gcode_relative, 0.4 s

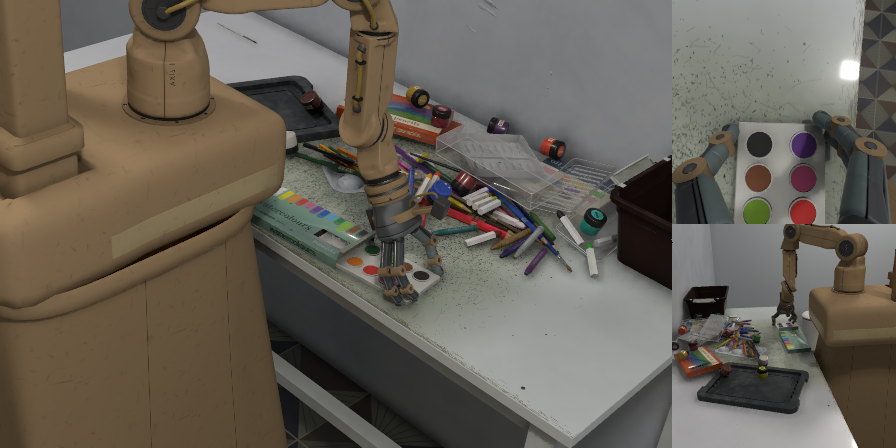R 257 -296 16, 4 -52 -85, -99 -16 6, 71, tips 0 -48 122, 10 32 123, -10 43 123. Camera -693 -988 876, 62 56 -55, 70 -71 8

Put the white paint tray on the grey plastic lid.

G91 G1 X-0.5 Y-1.3 Z0.0 A-0.2 B0.0 C-0.1 S57.1
M100 (middle) 0.0 1.1 0.0
